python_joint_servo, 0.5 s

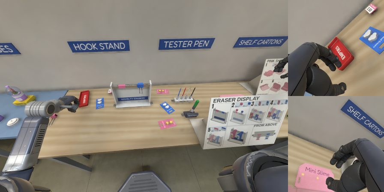R joints 87 101 -64 50 98 -71 -20, 452 -681 353, 18 -5 -98, 94 -28 19, 27, tips 16 26 124, 23 67 126, 7 67 125, -10 40 66, -21 39 59. L joints 76 47 -65 98 37 -66 2, 536 409 96, 19 14 -97, -98 -1 -19, 32, tips 15 -23 125, 24 -70 126, 7 -70 126, -10 -41 66, -21 -39 60. Torso joints 552. Base. Camera 113 -8 596, 70 -6 -71, -8 -100 0
right.servo_j([1.524, 1.756, -1.122, 0.866, 1.707, -1.240, -0.341])
right.gripper.move(0.027)
right.move_thumb(0.016, 0.026, 0.124)
right.move_index(0.023, 0.067, 0.126)
right.move_middle(0.007, 0.067, 0.125)
right.move_ring(-0.010, 0.040, 0.066)
right.move_little(-0.021, 0.039, 0.059)
left.servo_j([1.320, 0.827, -1.132, 1.716, 0.641, -1.157, 0.035])
left.gripper.move(0.032)
left.move_thumb(0.015, -0.023, 0.125)
left.move_index(0.024, -0.070, 0.126)
left.move_middle(0.007, -0.070, 0.126)
left.move_ring(-0.010, -0.041, 0.066)
left.move_little(-0.021, -0.039, 0.060)
torso.move(0.552)
base.move(0.000, 0.000, 0.000)

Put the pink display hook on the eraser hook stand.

right.servo_j([1.523, 1.757, -1.122, 0.865, 1.707, -1.241, -0.342])
right.gripper.move(0.026)
right.move_thumb(0.016, 0.025, 0.124)
right.move_middle(0.007, 0.068, 0.125)
right.move_ring(-0.010, 0.040, 0.065)
right.move_little(-0.022, 0.039, 0.059)
left.servo_j([1.357, 0.963, -1.073, 1.457, 0.731, -1.075, -0.194])
left.move_ring(-0.010, -0.041, 0.065)
